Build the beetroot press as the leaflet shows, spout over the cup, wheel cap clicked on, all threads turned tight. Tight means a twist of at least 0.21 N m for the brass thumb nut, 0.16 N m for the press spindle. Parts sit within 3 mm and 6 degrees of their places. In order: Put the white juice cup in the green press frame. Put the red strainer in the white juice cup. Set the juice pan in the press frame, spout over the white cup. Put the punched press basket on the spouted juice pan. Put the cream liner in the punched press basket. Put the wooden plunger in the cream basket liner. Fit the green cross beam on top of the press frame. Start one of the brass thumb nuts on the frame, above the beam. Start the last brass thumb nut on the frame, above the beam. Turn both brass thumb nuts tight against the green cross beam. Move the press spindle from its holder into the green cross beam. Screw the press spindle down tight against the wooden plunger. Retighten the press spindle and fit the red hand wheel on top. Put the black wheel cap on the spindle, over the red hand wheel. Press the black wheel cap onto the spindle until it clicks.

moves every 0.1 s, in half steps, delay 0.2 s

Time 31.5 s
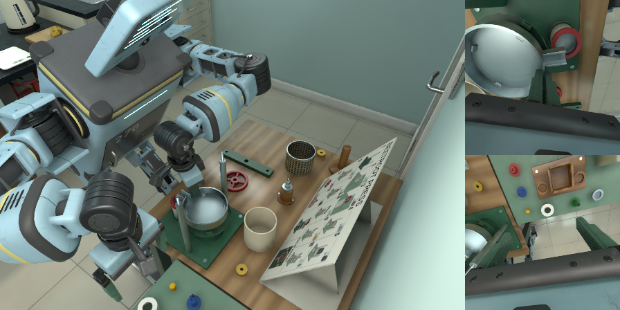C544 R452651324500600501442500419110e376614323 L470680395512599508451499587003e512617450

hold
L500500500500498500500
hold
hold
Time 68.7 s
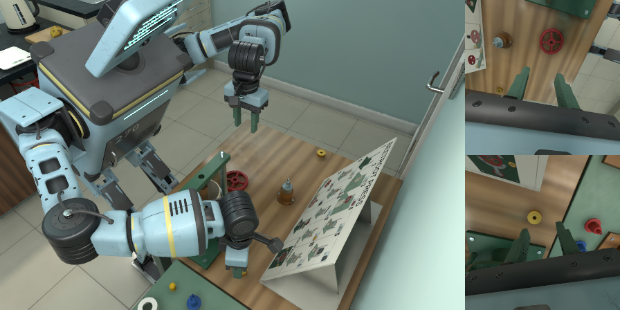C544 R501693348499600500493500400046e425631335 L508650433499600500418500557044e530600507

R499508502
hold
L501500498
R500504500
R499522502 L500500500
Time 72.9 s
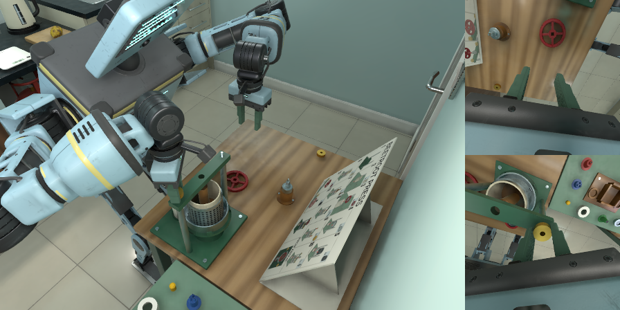C544 R466643365500600500496500400028e400608327 L509651436499600500418499557044e530601510

hold
hold
L523514507500500500503
L548532514
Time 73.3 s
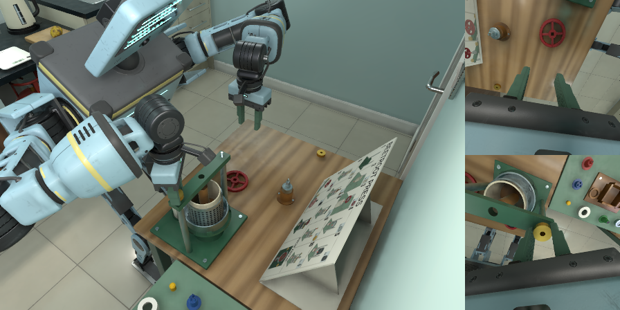C544 R465644365500600500496500400028e400606328 L509651436499600500418499557044e530601510

L575552522
L590564528
L599570532500498500500e506544541
L600572534501494498500e503538537
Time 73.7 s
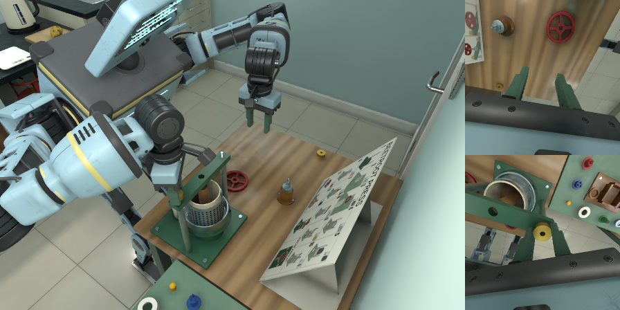C544 R465644365500600500496500400028e400606327 L521660439499600500418499557047e532609517

L600572534501482498500e501532530
L600570536500468500500
L600568536498456499500
L602568537499450497500
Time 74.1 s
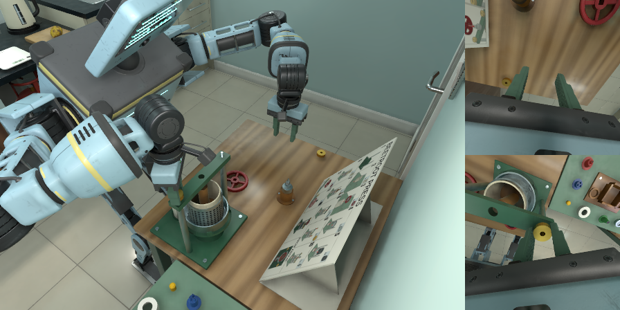C544 R465644365500600500496500400028e400606327 L543676447499600500413499549047e533617524

L600566536501452498500
L597562533500456500500
L579548524500468500500e504518484
L554532516501482498500e505510482
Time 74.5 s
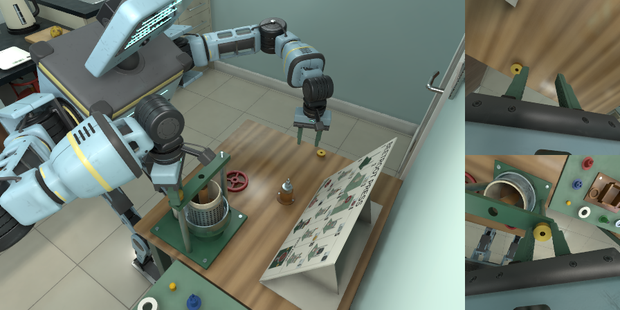C544 R465644365500600500496500400028e400606327 L565691456499600501401499516047e534625524

L528514506499492497500e503506493
Le501498498
hold
hold
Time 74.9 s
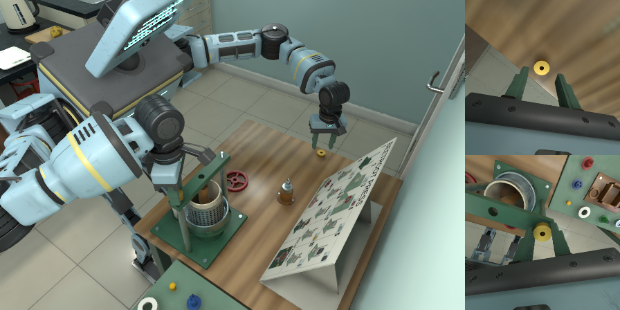C544 R465644365500600500496500400028e400607328 L575697459500600500400500503047e534626522

hold
hold
L501522498
L500544500
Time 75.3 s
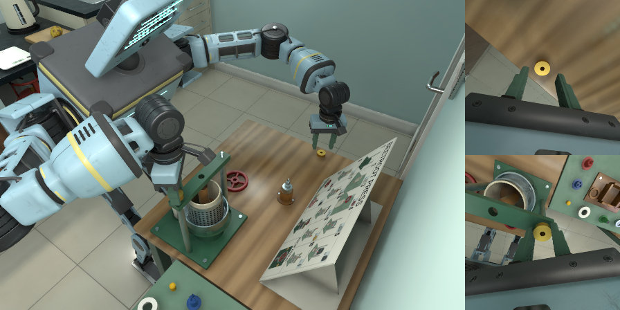C544 R465644365500600500496500400028e400607327 L575697459500600500400500503047e534626522

L500546500
L500532500
L500516500
hold
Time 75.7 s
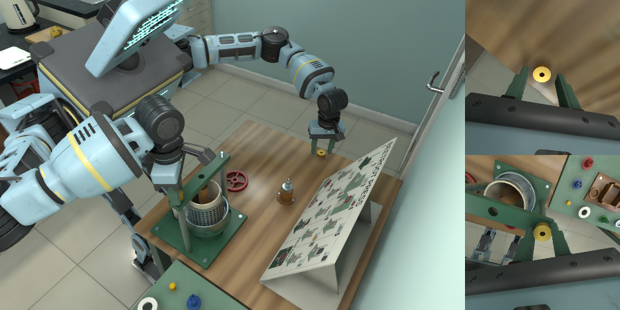C544 R465644365500600500496500400028e400607327 L575705459500600500400500503047e534629521

hold
L500500500500500500460
L501500498500500500460
L501500498500500500460
L500500500500500500468
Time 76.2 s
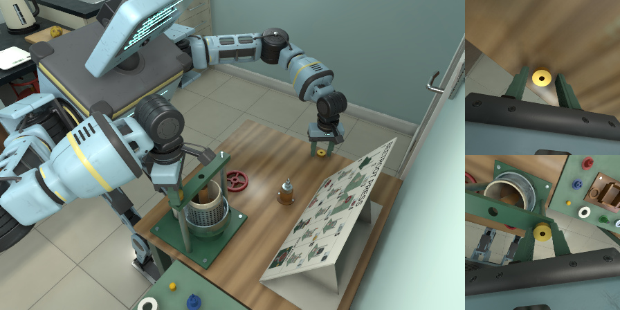C544 R465644365500600500496500400028e400607328 L575706459500600500400500503032e534630521

L500498500
L496482499500498500500
L490462492500496500500
L470444478500492500500
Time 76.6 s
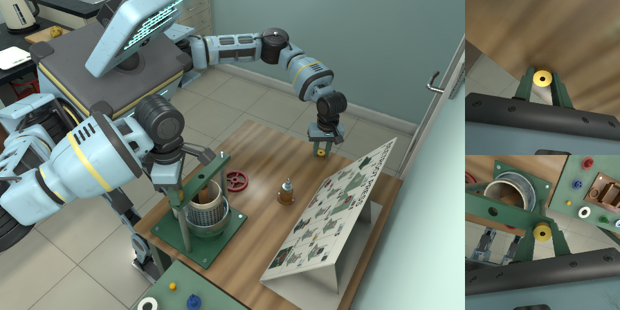C544 R465644365500600500496500400028e400607327 L574704459500600500400500503029e534629521

L448432463502488501500
L433422453502484501500e499460491
L426420448499480502500e501456485
L424422447499476502500e499462480
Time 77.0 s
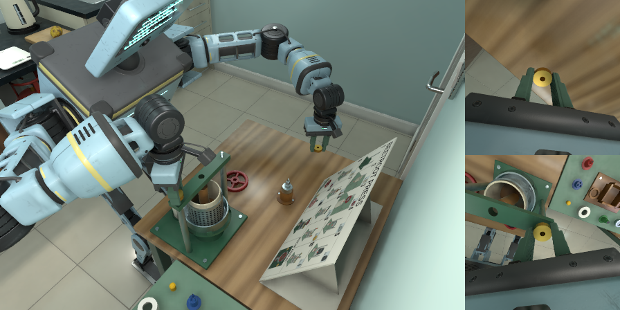C544 R465644365500600500496500400028e400607327 L564690451500600501400500494029e534623521

L422424446499474502500e499462470
L419428443500472500500e498460461
L418430445502472501500e496460454
L419428443499472502500e493456450
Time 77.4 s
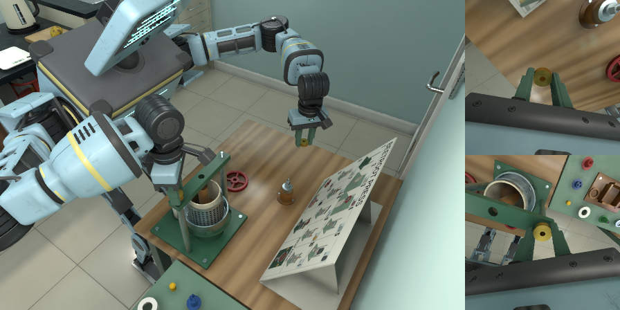C544 R465644365500600500496500400028e400607327 L547673439500600500403500474029e534614515

L417432442499472502500e490458447
L418434441500472500500e486456441
L416438440500472500500e481452437
L414438439499472502500
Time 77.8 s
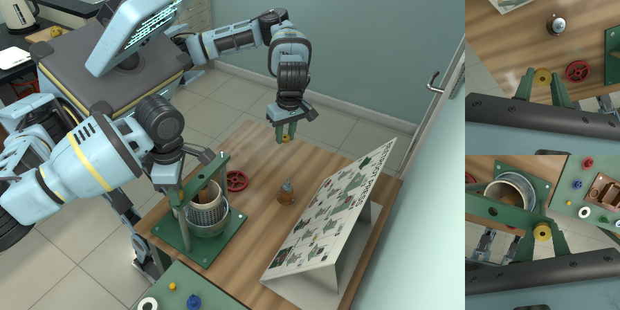C544 R465644365500600500496500400028e400607327 L531659428499600501410500457029e531604503

L412442438499474502500
L412446438500478500500
L410450438500480500500e460458427
L412458438500484500500e454460429
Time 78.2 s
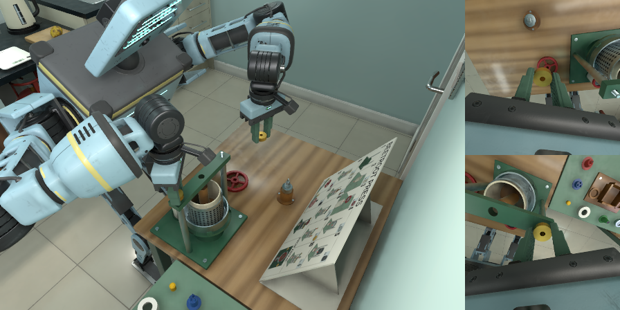C544 R465644365500600500496500400028e400606327 L509644413499600501421500438029e525595488

L419470443500490500500e456470436
L441490458
L465504474499498502500
L485506488
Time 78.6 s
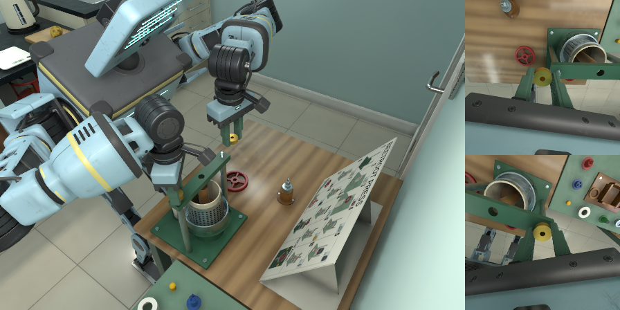C544 R465644365500600500496500400028e400606328 L493638402499600501427500432029e516588473

hold
L500502500
hold
hold
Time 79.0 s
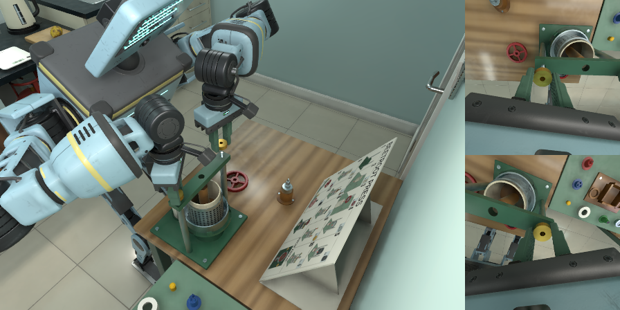C544 R465644365500600500496500400028e400606328 L489639399499600501427499431029e516588472

hold
L503514499
L503528499
L500530500
L500522500
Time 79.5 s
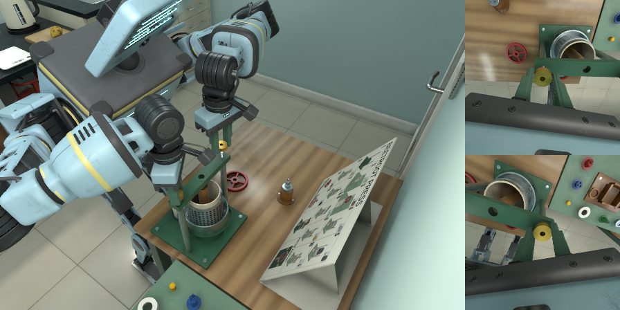C544 R465644365500600500496500400028e400607327 L490643399499600501427500431029e516590471

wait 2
L500502500
hold
R502502501500502500500
R502502501500518500500
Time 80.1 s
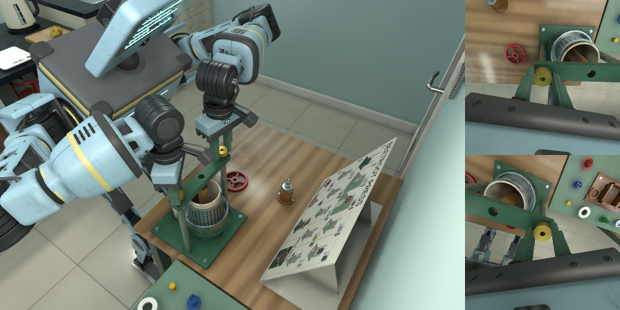C544 R465644365500600500496500400028e400606327 L490644399499600501427500431029e517591471

R502502501500538500500
R502502501500558500500
R502502501500574500500
R502502501500584500500e495486502
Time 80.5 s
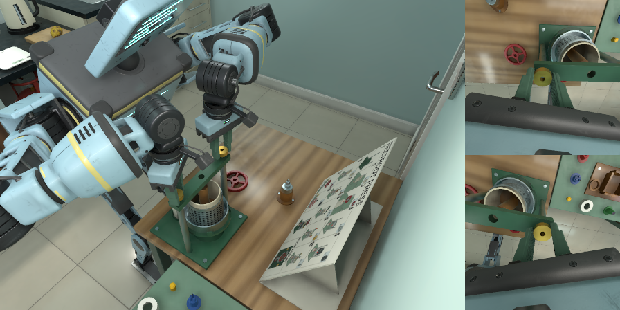C544 R465644365500600500470499405028e400606328 L490644399499600501427500431029e517591471

R502502501503586499500
R502502501503584499500
R502502501500580500500e495488502
R502502501500564500500
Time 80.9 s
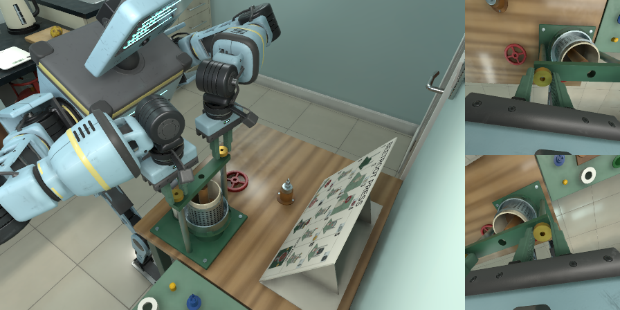C544 R465644364499600500420499440028e399603328 L490644399499600501427500431029e517591471

R502502501501546498500
R502502501501524498500
hold
R502502501501502498500
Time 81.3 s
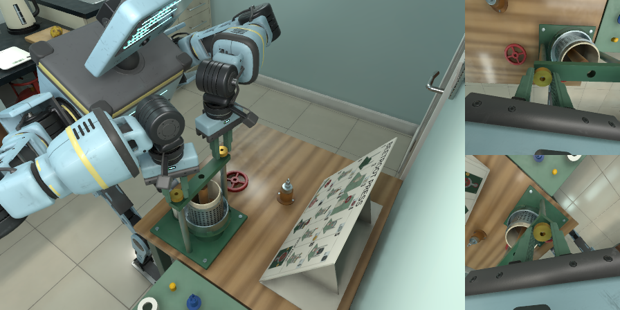C544 R465644364499600500404499472028e398602329 L490644399499600501427500431029e517591471

hold
R502502501501508498500 L500502500500508500500
R500502500503548499500e493490502 L500502500500548500500e503508499
R500500500503590499500 L500500500500590500500
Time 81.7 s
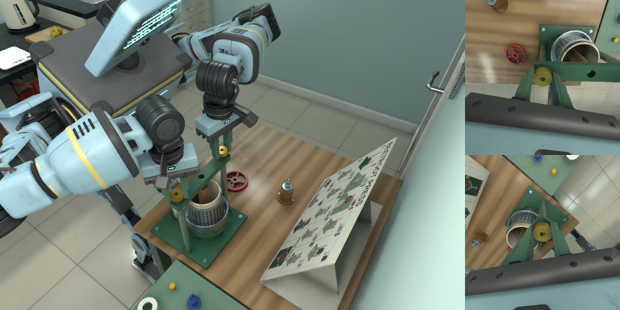C544 R465644364499600500402499479028e398602329 L490644399499600501423500437029e517591471

R498500499501608498500 L500500500500608500500
R498500499501612498500e490480505 L500500500500612500500e508524495
R497500501501612498500 L500500500500612500500
R497500501500612500500e491478507 L500500500500612500500e508522497
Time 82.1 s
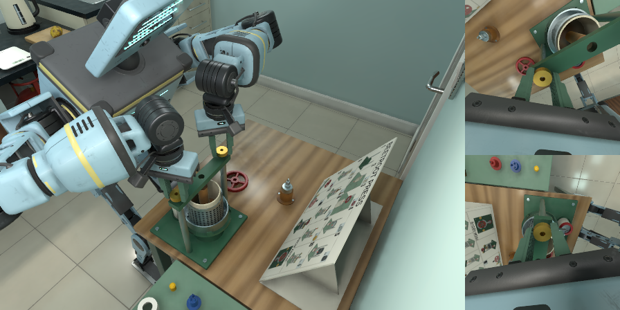C544 R465644364500600501412499548028e396598329 L490644399499600501400499502029e519596470

R497500501502612501500 L500500500500612500500
R499500504502612501500 L498500499500612500500e507524494
R499500504502612501500 L498500499500612500500
R499500504502612501500e491474512 L498500499500612500500e506518496
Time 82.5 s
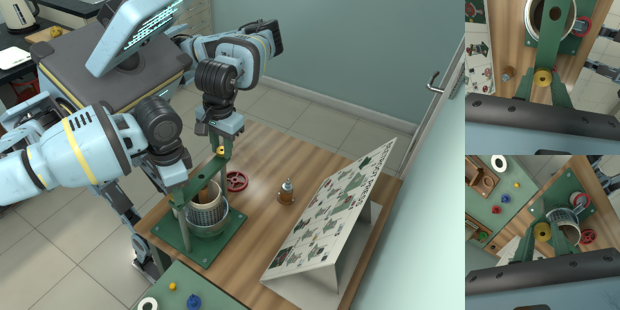C544 R465644364501600501478499598028e395594331 L490644399500600500435500576029e521601469

R499500504502612501500 L498500499500612500500
R499500504503612499500 L498500499500612500500e504520495
R500500504503612499500 L498500499500612500500
R500500504503612499500e496474516 L497500501500612500500e503516497
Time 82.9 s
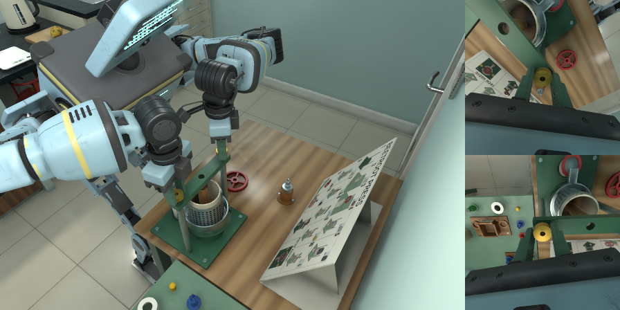C544 R465644365501600500567499574028e393589333 L490645399500600500525500597029e522606467

R500500504503612499500 L499500502500612500500
R502500505503610499500 L499500502500612500500
R503500503503606499500 L499500502500608500500e501512496
R503500503503604499500e500490506 L499500502500604500500
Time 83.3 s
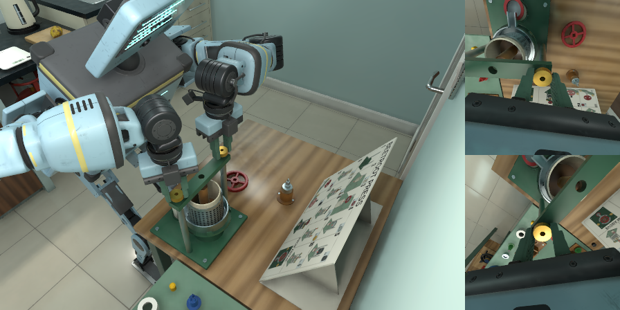C544 R465644365501600499600499499028e393583337 L490645399499600499589501545029e522610466

R503500503501606498500 L499500502500606500500
R503500503501606498500 L499500502500606500500
R503500503501574498500 L499500502500574500500
hold
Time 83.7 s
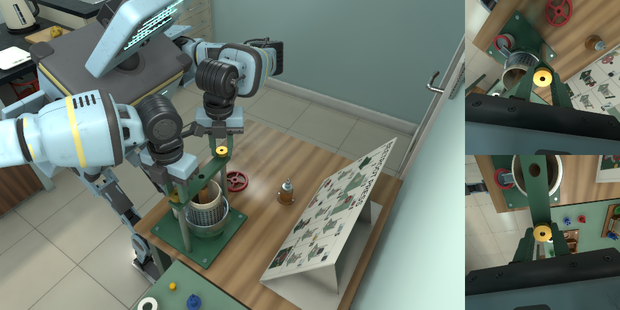C544 R465644364500600499571499429028e393580339 L490645399499600499595501470029e522613465

R503500503501504498500 L499500502500506500500
hold
hold
R503500503501500498513 L499500502500498500512
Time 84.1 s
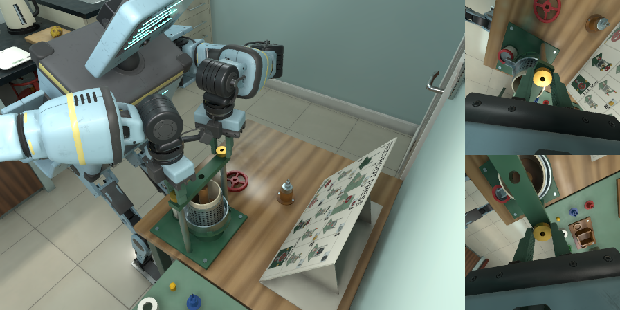C544 R465644364500600499566499425028e393579340 L489645399499600499593501464029e522614465

hold
R503500503501498498500
hold
R501500498501496498500e498508493 L501502498500496500500e499490502
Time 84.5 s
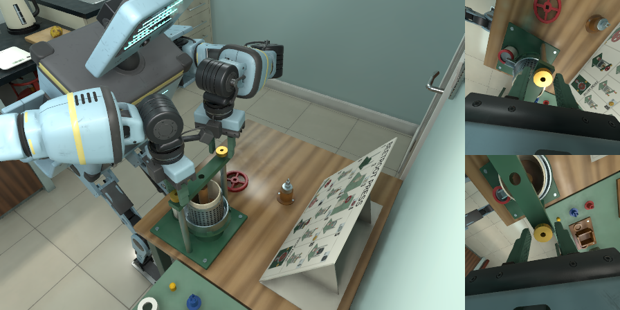C544 R466644365500600499566499425041e393579340 L489645400499600499593501464041e522614465

R500500500500460500500e504540472 L501500498500462500500e498464512
R498500499500416500500 L500500500500416500500
R499500497500392500500 L500500500500392500500e497474507
R500500500498386499500 L500500500502386501500
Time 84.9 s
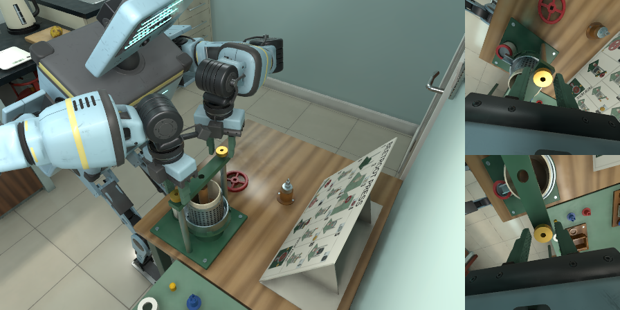C544 R466644365501600500591499459041e393585335 L489645399499600499600501506041e522609467

R500500500498386499500 L500498500500386500500e497480507
R498500499499388502500 L500500500500386500500
R500500500500388500500 L500500500500386500500e495476507
R500500500498386499500 L500500500500386500500
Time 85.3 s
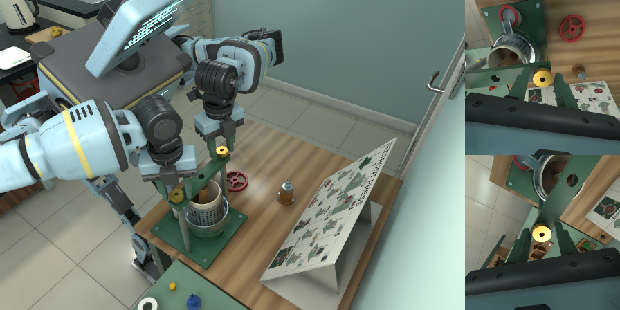C544 R465644365501600500594499533041e394591332 L489645399499600499568501573041e522605468

R498500499498386499500 L500500500500386500500e495478507
R500502500500386500500 L500500500500386500500
R500500500500386500500e507518494 L500500500500386500500e492474505
R501500498498386499500 L500500500500388500500
